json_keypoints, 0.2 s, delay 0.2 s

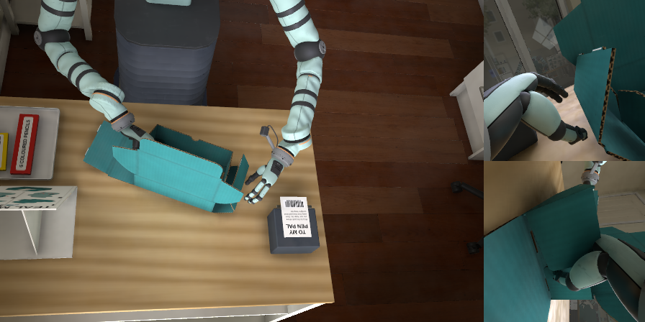R 535 -65 27, 65 3 -76, 29 92 28, 0, tips 12 34 103, 18 44 105, 3 45 106. L 627 218 58, 29 -60 -75, -87 16 -47, 56, tips 13 -5 105, 18 -73 106, 3 -74 105. Base. Camera 1066 -64 1221, -40 21 -89, 7 98 19
{"right": {"points": [457.2, -68.2, 118.4, 532.5, -74.2, 24.6, 538.2, -55.9, 30.1], "thumb": [12.1, 34.1, 103.0], "index": [18.2, 44.1, 104.7], "middle": [2.5, 44.7, 106.1]}, "left": {"points": [591.8, 289.8, 147.8, 593.9, 223.8, 40.6, 659.9, 212.0, 76.1], "thumb": [13.0, -5.1, 104.6], "index": [17.6, -73.2, 105.6], "middle": [3.5, -74.0, 105.1]}, "base": [0.0, 0.0, 0.000]}

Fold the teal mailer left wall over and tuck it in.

{"right": {"points": [457.2, -69.6, 110.1, 533.2, -76.1, 16.9, 538.8, -57.6, 22.4], "thumb": [16.0, 58.9, 90.9], "index": [16.5, 26.2, 96.1], "middle": [4.0, 32.8, 99.2]}, "left": {"points": [532.3, 319.1, 155.6, 531.7, 256.8, 46.2, 597.7, 241.7, 80.9], "thumb": [13.1, -4.8, 104.6], "index": [17.6, -73.4, 105.6], "middle": [3.4, -74.3, 105.0]}}
